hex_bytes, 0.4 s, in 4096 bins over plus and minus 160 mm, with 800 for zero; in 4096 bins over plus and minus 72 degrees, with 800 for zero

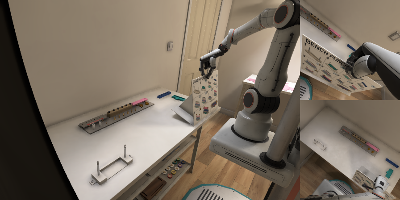R 412 321 1185, 7 100 -6, -77 9 64, 0, tips 22 56 176, 33 74 178, 9 74 178, -14 61 79, -31 59 72. Base. Camera 1406, 3 41 91, 100 -7 0

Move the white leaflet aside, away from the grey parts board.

7FF9D386D87B7FE800FFA800800800800800800800800800800800800800800800800800800
